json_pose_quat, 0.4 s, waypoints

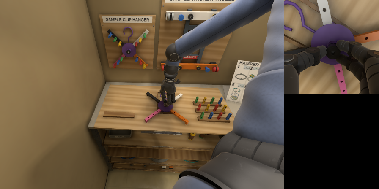R 597 -542 897, 1 0 -100, -99 14 -1, 17, tips 0 -20 175, 15 18 177, -15 20 177. Base. Head -32 41. Camera 139 -66 1544, 63 -39 -67, -53 -85 -1
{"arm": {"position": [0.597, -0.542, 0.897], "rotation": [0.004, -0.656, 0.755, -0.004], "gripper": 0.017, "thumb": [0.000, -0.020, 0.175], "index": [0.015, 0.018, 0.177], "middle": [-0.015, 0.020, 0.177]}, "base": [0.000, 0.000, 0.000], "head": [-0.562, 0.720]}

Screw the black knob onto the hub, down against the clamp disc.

{"arm": {"position": [0.596, -0.544, 0.895], "rotation": [0.004, -0.303, 0.953, -0.003], "gripper": 0.002, "thumb": [0.000, -0.008, 0.171], "index": [0.015, 0.010, 0.174], "middle": [-0.015, 0.012, 0.174]}}
